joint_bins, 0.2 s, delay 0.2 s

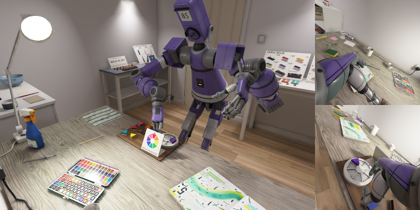R joints 85 36 -83 112 37 -59 51, 463 5 794, -6 7 -100, 84 55 -2, 25, tips 16 19 107, 16 75 108, 6 44 74, -10 40 66. L joints 36 51 26 131 57 -87 87, 483 324 1057, 47 -62 -62, -69 -70 18, 96, tips 15 12 123, 21 -106 124, 4 -106 125, -13 -107 122. Torso joints 397. Base. Camera 1134 571 1342, -69 -61 -40, -66 75 -1

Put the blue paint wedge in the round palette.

122 127 132 135 113 102 153 66 128 128 128 128 128 128 128 128 128 128 128 128 128 128 128 128 128 128 128 255 128 128 128 128 128 128 128 128 128 128 128 128 128 128 128 128
